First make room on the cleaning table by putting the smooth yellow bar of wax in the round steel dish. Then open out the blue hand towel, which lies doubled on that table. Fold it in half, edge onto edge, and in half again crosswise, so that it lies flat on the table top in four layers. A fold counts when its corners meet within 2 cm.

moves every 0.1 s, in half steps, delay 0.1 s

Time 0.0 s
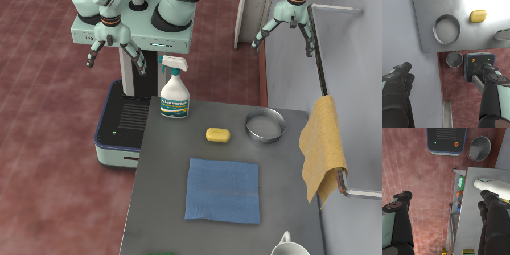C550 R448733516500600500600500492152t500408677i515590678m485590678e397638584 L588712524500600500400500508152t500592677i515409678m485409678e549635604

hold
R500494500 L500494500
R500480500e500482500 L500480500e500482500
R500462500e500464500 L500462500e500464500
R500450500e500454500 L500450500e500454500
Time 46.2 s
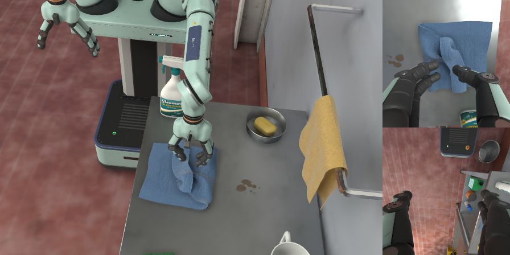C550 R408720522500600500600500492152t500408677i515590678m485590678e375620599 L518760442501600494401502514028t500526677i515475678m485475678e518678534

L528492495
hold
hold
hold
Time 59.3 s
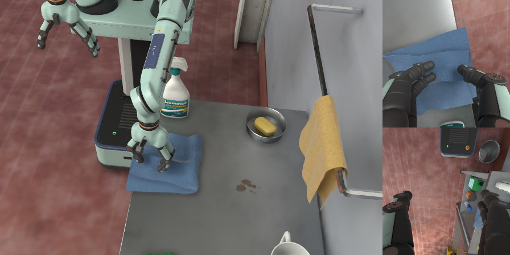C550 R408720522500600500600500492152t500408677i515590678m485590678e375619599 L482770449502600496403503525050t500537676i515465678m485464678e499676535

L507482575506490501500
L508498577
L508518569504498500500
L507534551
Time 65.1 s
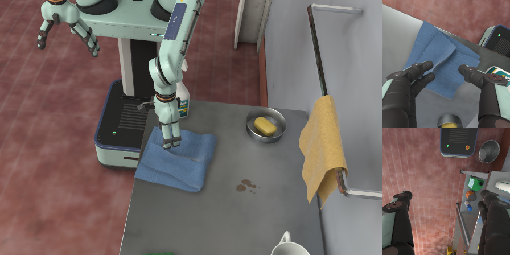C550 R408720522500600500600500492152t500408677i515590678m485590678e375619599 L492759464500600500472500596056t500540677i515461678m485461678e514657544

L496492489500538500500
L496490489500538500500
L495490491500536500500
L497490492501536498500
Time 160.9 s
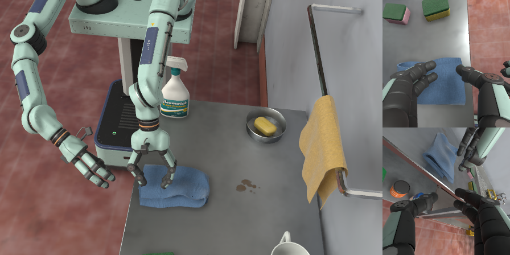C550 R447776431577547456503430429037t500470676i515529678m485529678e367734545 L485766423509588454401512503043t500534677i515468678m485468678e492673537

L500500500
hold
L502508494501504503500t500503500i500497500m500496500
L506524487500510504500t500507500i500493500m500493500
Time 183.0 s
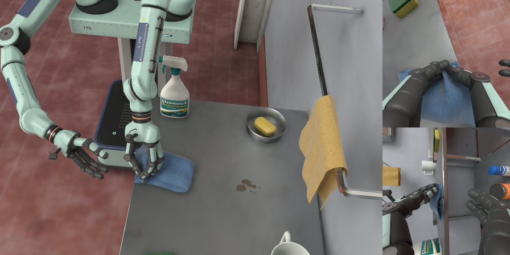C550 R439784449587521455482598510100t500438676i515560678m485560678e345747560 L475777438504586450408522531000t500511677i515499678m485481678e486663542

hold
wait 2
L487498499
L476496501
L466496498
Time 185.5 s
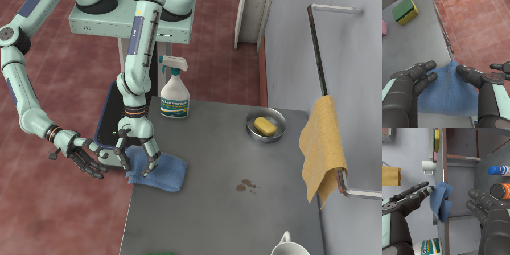C550 R439784449587521455482598510100t500438676i515560678m485560678e345747560 L472768438503586450407521531044t500534677i515468678m485467678e486659545

L557450498500494504500e560466508
L573454497499492506500e563468510
L577456498499492508500
L578456496499492508500
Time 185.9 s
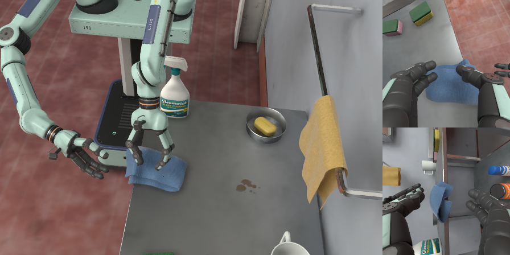C550 R439784449587521455482598510100t500438676i515560678m485560678e345747560 L485758437502586449405517526044t500534677i515468678m485467678e498652547

L577456498499492506500
L575460497499492506500
L564464497499494506500
L539478500
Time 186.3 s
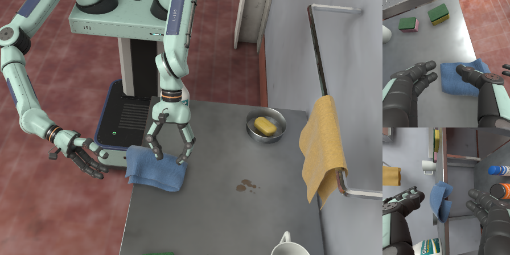C550 R439784449587521455482598510100t500438676i515560678m485560678e345747560 L500750437500586449403513521044t500534677i515468678m485467678e510648550

L515492500
hold
hold
hold
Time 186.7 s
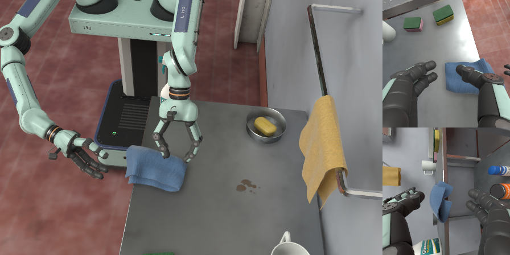C550 R439784449587521455482598510100t500438676i515560678m485560678e345747560 L502749437500586449403513521044t500534677i515468678m485467678e512647550

R524502491498496499500
R545506480499492497500
R559510475499490497500
R557508474499490497500
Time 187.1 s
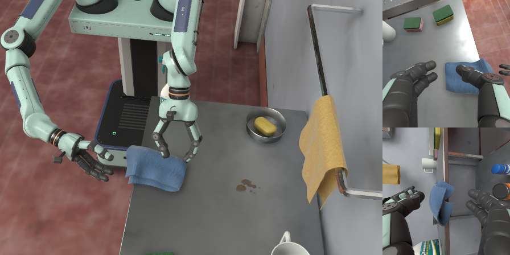C550 R447785446589519459482598508100t500438676i515560678m485560678e355748555 L502749437500586449403513521044t500534677i515468678m485467678e512647550

R557506474497490497500
R558506477499492497500
R555504484498496499500
R552500490
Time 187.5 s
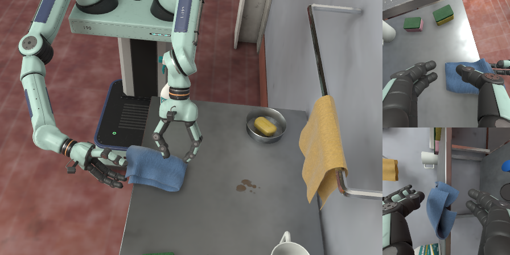C550 R459786442592517465484598506100t500438676i515560678m485560678e372748548 L502749437500586449403513521044t500534677i515468678m485467678e512647550

R547500492e542506494
R546498494
R534492497
R520480498
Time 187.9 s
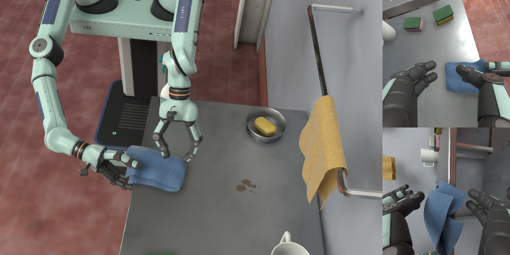C550 R468785441592517464484599506100t500438676i515560678m485560678e379748547 L502749437500586449403513521044t500534677i515468678m485467678e512647550

R505476498
R497478501
R487484501
R483488504
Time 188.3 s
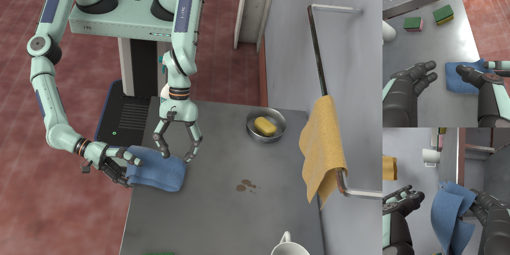C550 R468781440592517464484598506100t500438676i515560678m485560678e377746547 L502749437500586449403513521044t500534677i515468678m485467678e512647550

R480490502
R484488502
R484486502
R486484503
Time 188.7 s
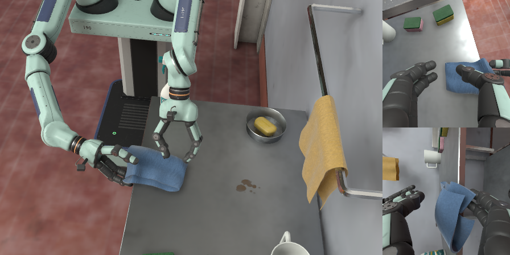C550 R464779441592517464484598506100t500438676i515560678m485560678e373745547 L502749437500586449403513521044t500534677i515468678m485467678e512647550

R491490501
hold
R500500500
hold
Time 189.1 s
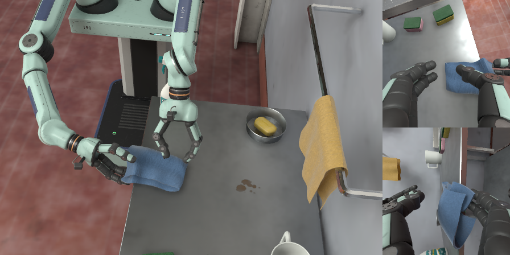C550 R463777441592517464484598506100t500438676i515560678m485560678e370744547 L502749437500586449403513521044t500534677i515468678m485467678e512647550

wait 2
Rt500504500i500499500m500498500
R497498501t500508500i500495500m500495500
R496498500t500511500i500492500m500491500
R496500500t500510500i500489500m500489500
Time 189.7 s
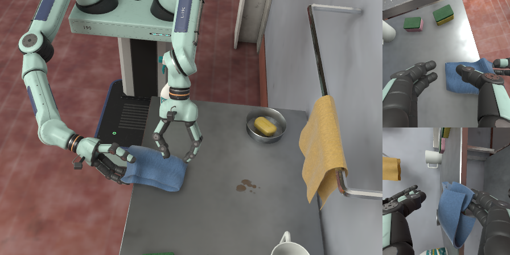C550 R462777441592517464484598506089t500445676i515556678m485556678e370744548 L502749437500586449403513521044t500534677i515468678m485467678e512647550

Ri500488500m500488500
R497500501t500506500i500488500m500488500
R496500500t500508500i500488500m500488500
R496500500t500510500i500488500m500488500
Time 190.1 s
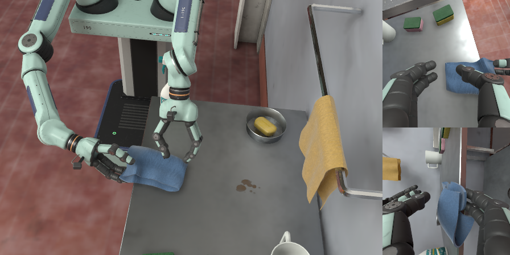C550 R462777441592517464484598506066t500454676i515542678m485542678e370744548 L502749437500586449403513521044t500534677i515468678m485467678e512647550

R496500500t500511500i500488500m500488500
Rt500512500i500489500m500489500
R496500500t500511500i500495500m500495500
Rt500505500i500496500m500496500
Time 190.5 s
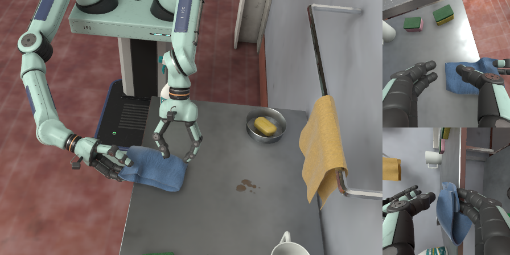C550 R461777441592517464484598506042t500466676i515531678m485530678e369744548 L502749437500586449403513521044t500534677i515468678m485467678e512647550

R496500500t500500501i500499500m500499500
Rt500504499i500495499m500495499
R496500500t500501500i500499500m500499500
R497500501t500504499i500497499m500497499
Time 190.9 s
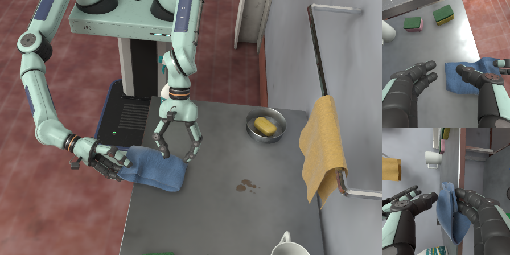C550 R460777441592517464484598506033t500471676i515527678m485526678e369744548 L502749437500586449403513521044t500534677i515468678m485467678e512647550

R497500501t500500501i500501500m500501500
hold
hold
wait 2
R499500502503498499500t500502499
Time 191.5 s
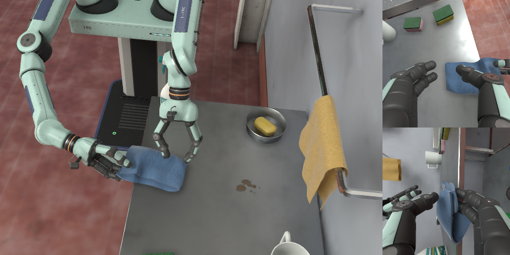C550 R460777441592517464484598506034t500471677i515528678m485527678e369744548 L502749437500586449403513521044t500534677i515468678m485467678e512647550

Rt500506499i500497500m500497500
R497502501500500500500i500496500
Rt500505500i500496500m500496500
R495502502t500504500i500496500m500496500
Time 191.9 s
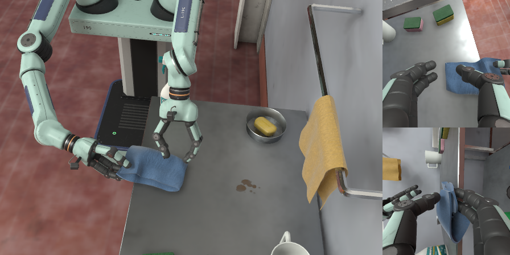C550 R459778441592517465484598506025t500477676i515524678m485524678e369744548 L502749437500586449403513521044t500534677i515468678m485467678e512647550

Rt500504500i500496500
R497502501t500504500i500496500m500496500
R497502501t500504500i500496500m500496500
R497502501t500504500i500496500
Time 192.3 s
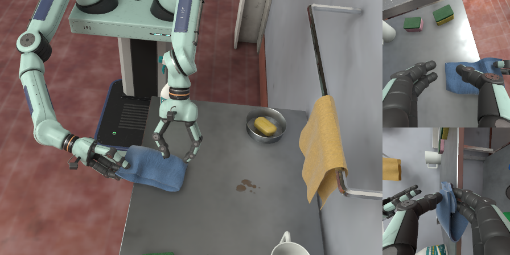C550 R459778442592517465484598506016t500481676i515520678m485520678e368744548 L502749437500586449403513521044t500534677i515468678m485467678e512647550

R497502501t500504500i500496500m500496500
Rt500504500i500496500m500496500
Rt500504500i500496500
Rt500504500i500496500m500496500
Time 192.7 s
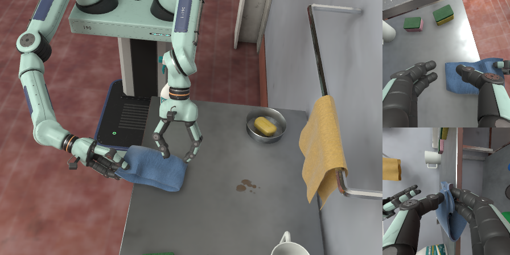C550 R458778442592517465484598506008t500486676i515516678m485516678e368745548 L502749437500586449403513521044t500534677i515468678m485467678e512647550

Rt500504500i500496500m500496500
Rt500505500i500495500
Rt500505500i500495500m500496500
Rt500506500i500494500m500495500
Rt500501499i500493499
Ri500492498m500493499
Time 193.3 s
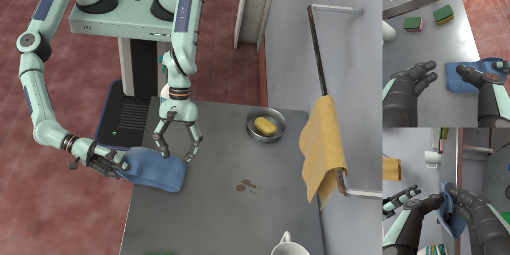C550 R458778442592517465484599506003t500488678i515513680m485513679e368745548 L502749437500586449403513521044t500534677i515468678m485467678e512647550

Ri500496498m500493499
Rm500493499
Rm500493499
Rt500505498i500497499m500497499
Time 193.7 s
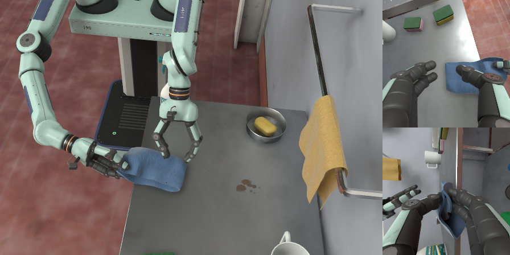C550 R458778442592517465484599506003t500485678i515511679m485509679e368745548 L502749437500586449403513521044t500534677i515468678m485467678e512647550

Rt500509496i500493497m500494497
Rt500514494i500490496m500491495
Rt500516493i500488495m500489495 L500516496506500501500t500504500i500496500m500497500
L498542488516498503500
L500566480523496501500t500503500m500497500
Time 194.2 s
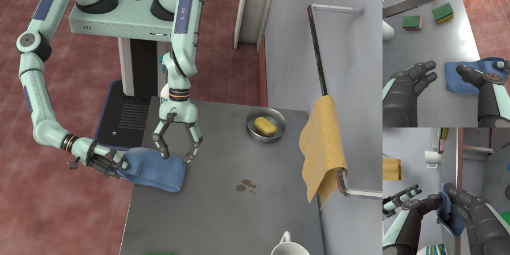C550 R458778442592517465484599506000t500486677i515510678m485509678e368745548 L502753436500588453403511521049t500537677i515465678m485466678e512651547

L498574475526496500500
L496574479526498500500
L497570481524498499500
L498564484520498500500
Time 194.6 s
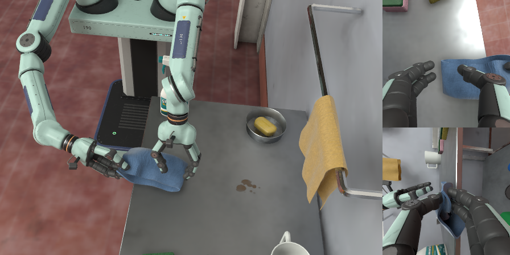C550 R458778442592517464484598506000t500486677i515510678m485509678e368745548 L501768432500596471402507521051t500537677i515464678m485464678e509672536

L499550491
L499538497
L500530500500500500500
L500528500
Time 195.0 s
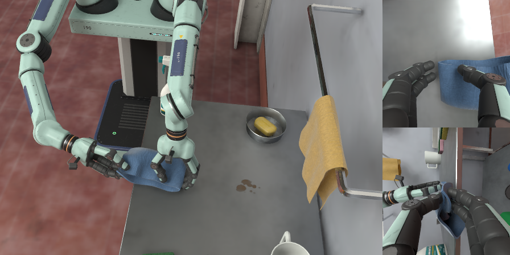C550 R458778442592517465484598506000t500486677i515510678m485509678e368745548 L501777431501597475402506520051t500537677i515464678m485464678e507683532

hold
hold
hold
R500500500 L500506500
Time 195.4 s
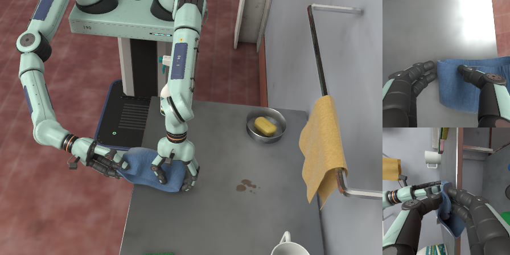C550 R458778442592517465484599506000t500486677i515510678m485509678e368745548 L501778430500597475402505520050t500537677i515464678m485464678e508684532

hold
Lt500501500
Lt500500501i500501500m500501500
Lt500496500i500504500m500505500
R503500499 Lt500495500i500505500m500506500
Lt500495500i500505500m500506500
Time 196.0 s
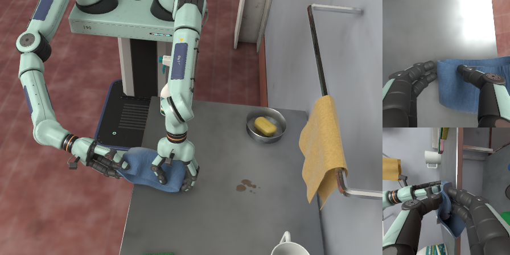C550 R458778442592517465484599506000t500486677i515510678m485509678e368745548 L501778431500597475402505520045t500535677i515467678m485468678e508684532

R504500500 Lt500495500i500505500m500506500
R504500500 Lt500495500i500505500m500506500
L500506500t500495500i500505500m500506500
R503500497 Lt500495500i500505500m500506500
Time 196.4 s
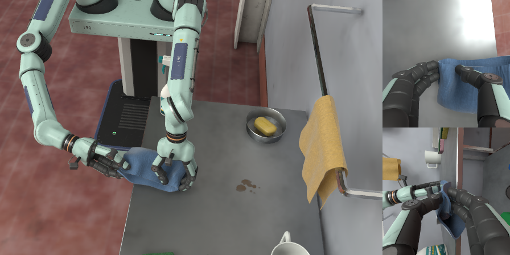C550 R459778442592517465484599506000t500486677i515510678m485509678e368745548 L501779431500597475402505520035t500531677i515472678m485473679e508684532

R503500497 Lt500495500i500505500m500506499
Lt500500499i500506500m500507499
R503502499 L502506501t500501500i500506500m500507499
Li500506499m500507499
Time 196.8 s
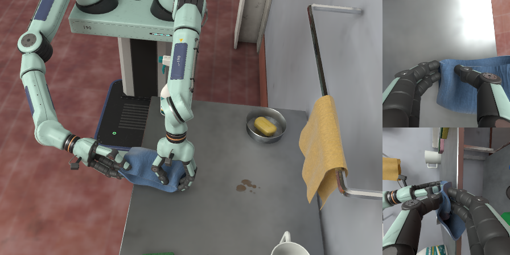C550 R460778441592517465484599506000t500486677i515510678m485509678e369744548 L501779430500597475402505520031t500531676i515476679m485477679e508684532

R503500499 Li500507499m500507499
R503500499 L497506501i500507499m500507499
R503500499
R503500499 Li500507499m500507499
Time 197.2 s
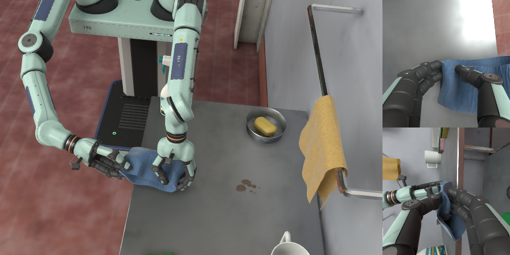C550 R460778441592517465484599506000t500486677i515510678m485509678e370744548 L501779430500597475402505520029t500531677i515480679m485480679e507684532

R503500497 Li500507499m500507499
Li500507499m500507499
R503500499 L497508501i500507499m500502499
R503500499 Li500508499
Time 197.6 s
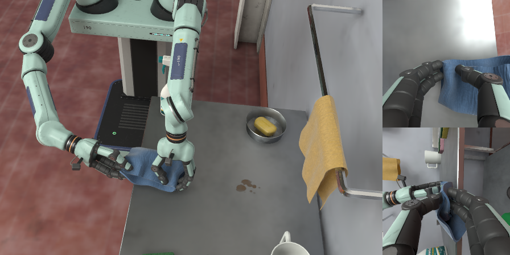C550 R461778441592517465484599506000t500486677i515510678m485509678e370744547 L501778430500597475402505520027t500532677i515482679m485482679e507684532

Lt500498499i500504498m500505498
Lt500493498i500507497m500509497
Lt500489497i500510495m500512496
Lt500487497i500511496m500513496
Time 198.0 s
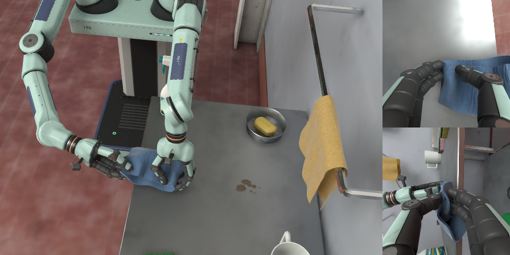C550 R461778441592517465484599506000t500486677i515510678m485509678e371744547 L501779430500597475402505520024t500531676i515484679m485484678e507684532

Li500511496
hold
Lt500489497
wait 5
R502492501 L503496503
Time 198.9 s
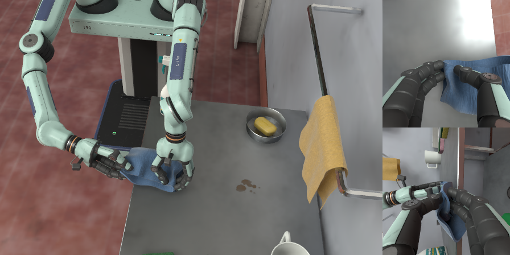C550 R461778441592517465484599506000t500486677i515510678m485509678e371744547 L500779430500597475402505520019t500528676i515486678m485487678e507684532

R501482503 L507484505
R498476504 L507476505i500510496
R498478504 L507474505m500508497
R499478502 L505472504t500491497
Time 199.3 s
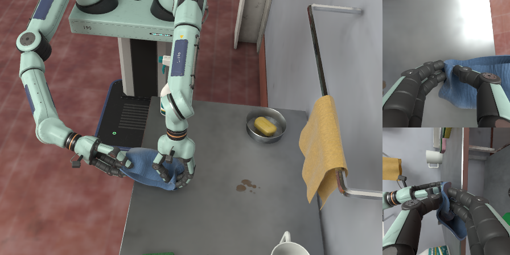C550 R461774441592517465484598506000t500486677i515510678m485509678e368742548 L502775431500597475402506520016t500526675i515487678m485490677e508680533

R501476503 L505472504
R501476503 L505470504i500510497
R501478503e491494501 L504474506
R499486502e494498498 L503484503
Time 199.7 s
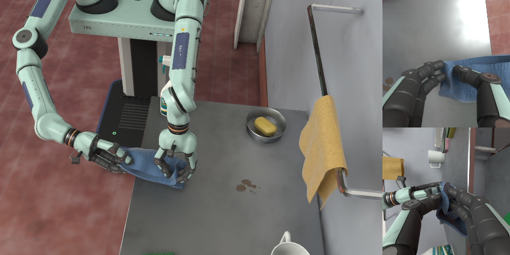C550 R461770442592517465484598507000t500486677i515510678m485509678e365740547 L503769432501597475402506520015t500526675i515487678m485491677e509676534

R499494502e496500500 L502494501
Lt500490497
hold
hold
hold
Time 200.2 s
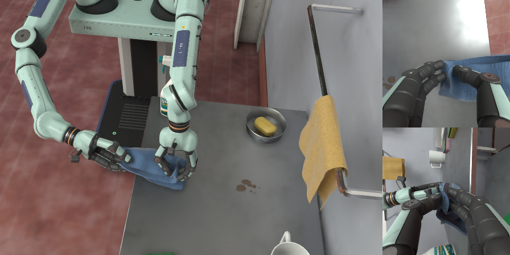C550 R461769442592517465484599506000t500486677i515510678m485509678e365740548 L503768432501597475402506520015t500526675i515487678m485491677e509676535

hold
R498500499
hold
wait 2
R504488502489498504500 L504490500493500501500
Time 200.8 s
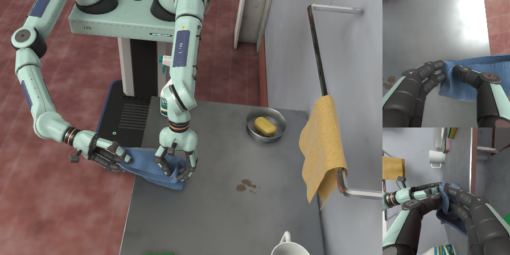C550 R461769442592517465484599506000t500486677i515510678m485509678e365740548 L503768432501597475402506520015t500526675i515487678m485491677e509676535

R508478501480498507500 L510480502486500503500
R512468503472498510500 L513470506481500505500
R515468504467496512500 L515466506478500506500
R514466502465496511500 L515464504476500505500
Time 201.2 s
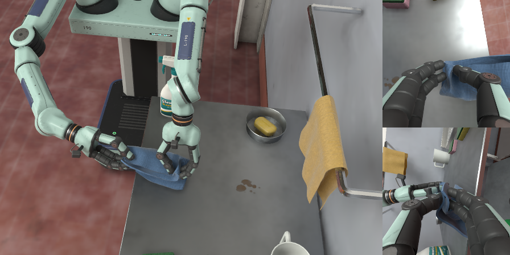C550 R463764442592517463478597488000t500487677i515510678m485509678e363738548 L505763433498593463402505520015t500526675i515487678m485491677e513664540

R514466502465496511500 L517464505476500505500
R514464502465496511500 L517464505475500507500
R514464502465496511500e499504502 L517464505475500507500
R516464503466496509500e499502502 L517464505476500505500
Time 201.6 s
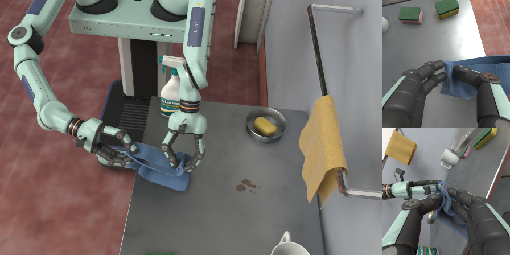C550 R467756443591515462471588463000t500487677i515510678m485508678e363738548 L508756433494585448402505519015t500526675i515487678m485491677e519653547

R514466502466498509500 L516464503476500505500
R513464499465498511500 L515462500476500505500
R512464497465496511500 L516462498475500507500
R514462493467496512500 L514460493475502507500
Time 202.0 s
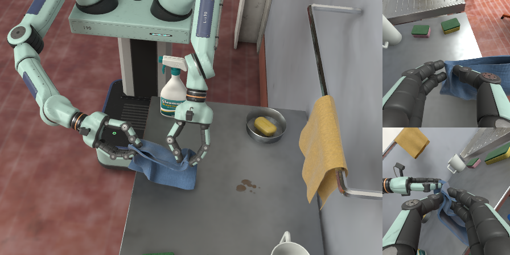C550 R469749442591512461466574442000t500487677i515510678m485508678e363737547 L512747433491574434402504518015t500526675i515487678m485491677e525646553

R513462490467496512500 L514458488476502505500
R513458486466496514500e519488491 L513458484478500506500
R510458482466496514500 L511458481478500506500
R508454477466496514500 L509458478478500506500
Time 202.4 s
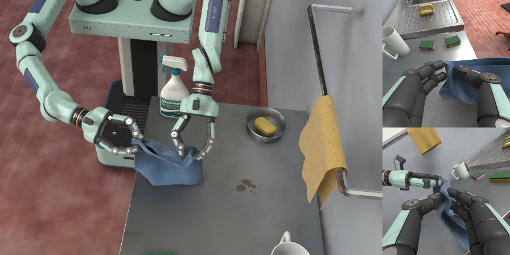C550 R472741440591511461462554425000t500487677i515510678m485508678e367734545 L514738429488562423402503518015t500526675i515487678m485491677e531645556

R509452473466496514500 L510458476481500505500
R508452471466498514500 L507458475481500505500
R509452469468498513500 L507460475481500505500
R508456471470498513500 L506464476483500504500e511506500
